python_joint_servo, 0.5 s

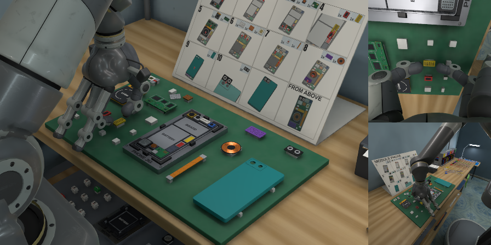R joints -9 46 43 107 -57 53 -125, 456 351 28, 0 0 -100, -100 -9 0, 26, tips 0 -26 158, 30 122 160, 0 23 160, -30 124 157. Torso joints 776. Base. Camera -72 -533 692, 52 65 -55, 77 -63 -2
arm.servo_j([-0.149, 0.798, 0.742, 1.861, -0.995, 0.920, -2.175])
arm.gripper.move(0.026)
arm.move_thumb(0.000, -0.026, 0.158)
arm.move_index(0.030, 0.122, 0.160)
arm.move_middle(0.000, 0.023, 0.160)
arm.move_ring(-0.030, 0.124, 0.157)
torso.move(0.776)
base.move(0.000, 0.000, 0.000)

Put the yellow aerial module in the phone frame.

arm.servo_j([-0.151, 0.803, 0.738, 1.863, -0.999, 0.913, -2.169])
arm.gripper.move(0.017)
arm.move_thumb(0.000, -0.021, 0.158)
arm.move_index(0.030, 0.125, 0.157)
arm.move_middle(0.000, 0.018, 0.160)
arm.move_ring(-0.030, 0.125, 0.158)
